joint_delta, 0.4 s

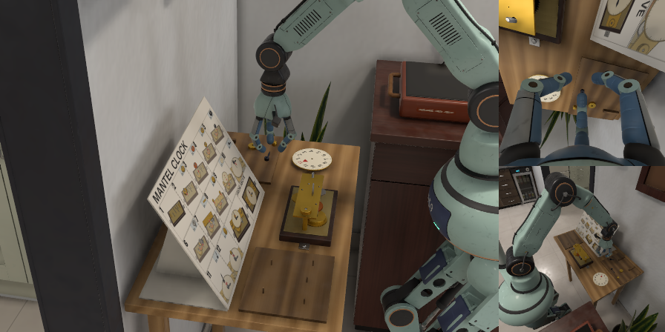R joints 19 27 104 5 41 8, 453 -156 915, 1 1 -100, 87 -50 0, 35, tips 0 -26 147, 22 13 147, -22 13 147. Torso joints 270. Base. Camera 597 1303 1816, -5 -83 -55, -100 6 0

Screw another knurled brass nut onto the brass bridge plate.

R585580366508556117501t500500500i501500500m500500500
